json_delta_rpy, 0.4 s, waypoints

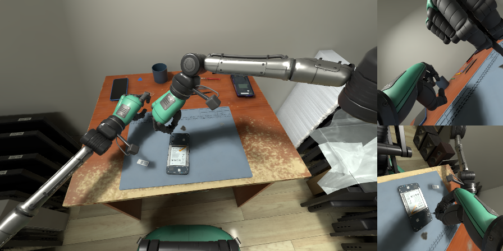R 448 60 842, 13 -2 -99, -53 84 -8, 0, tips 12 38 124, 21 48 122, 4 55 123, -9 33 67, -19 34 62. L 570 159 825, 73 -26 -63, -52 38 -76, 10, tips 17 -29 107, 18 -65 108, 6 -43 74, -10 -40 66, -21 -40 60. Base. Head 0 44. Camera 149 0 1257, 60 0 -80, 0 -100 0

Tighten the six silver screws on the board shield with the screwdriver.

{"right": {"position": {"x": 2.2, "y": -1.5, "z": 2.9}, "rotation": {"roll": -0.1, "pitch": -0.5, "yaw": 24.0}, "thumb": {"thumb_x": -1.3, "thumb_y": 7.7, "thumb_z": -2.7}, "index": {"index_x": -0.3, "index_y": -1.3, "index_z": -0.4}, "middle": {"middle_x": 0.6, "middle_y": -5.6, "middle_z": -2.8}, "ring": {"ring_x": -0.2, "ring_y": 0.0, "ring_z": -0.4}, "little": {"little_x": 1.0, "little_y": 0.1, "little_z": 0.3}}, "left": {"position": {"x": 0.0, "y": -0.1, "z": 0.0}, "thumb": {"thumb_x": 0.0, "thumb_y": 0.5, "thumb_z": 0.3}, "index": {"index_x": 0.1, "index_y": 0.6, "index_z": -0.1}, "middle": {"middle_x": -0.1, "middle_y": -0.1, "middle_z": 0.2}, "ring": {"ring_x": -0.1, "ring_y": -0.4, "ring_z": -0.7}, "little": {"little_x": 0.2, "little_y": 0.0, "little_z": 0.1}}, "head": {"pan": 0.1, "tilt": 0.0}}
